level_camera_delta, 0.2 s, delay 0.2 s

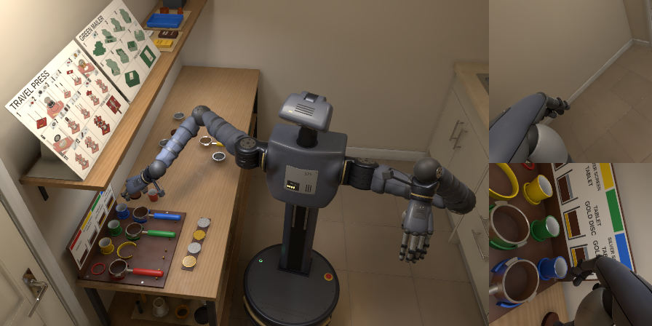R -509 1325 1286, -22 88 41, -89 -1 -45, 62, tips 15 8 124, 24 85 125, 7 85 125, -10 40 66, -22 39 60. L 460 955 731, 0 100 0, 28 0 96, 96, tips 15 12 123, 21 -106 124, 4 -106 125, -13 -107 122, -28 -104 102. Base. Camera 1440, -1 66 75, 100 1 0

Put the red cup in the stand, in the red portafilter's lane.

R543512570500544500501t500500500i500500500m500500500r500500500l501500500 L500500500 B500500500
